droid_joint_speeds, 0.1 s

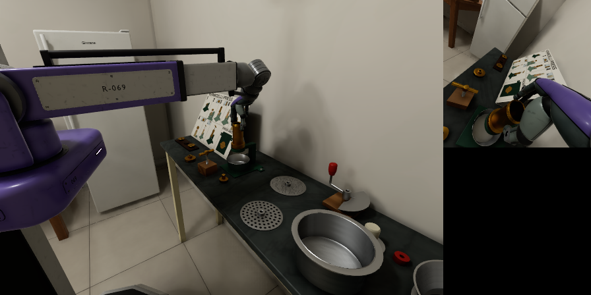R joints -18 90 138 37 -86 -83, 605 297 201, 0 0 -100, -17 99 0, 54, tips 15 13 122, 24 82 123, 7 82 123, -9 32 77, -18 32 69. Torso joints 698. Base. Camera 395 -457 447, 17 90 -40, 98 -20 -3

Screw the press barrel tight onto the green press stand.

[0.00, 0.00, 0.000, 0.00, 0.00, 0.00, 0.59, 0.000, 0.033, 0.000, -0.001, -0.034, 0.000, 0.000, -0.038, 0.000, 0.000, 0.000, 0.000, 0.000, 0.000, 0.000, 0.000, 0.000, 0.000, 0.00]
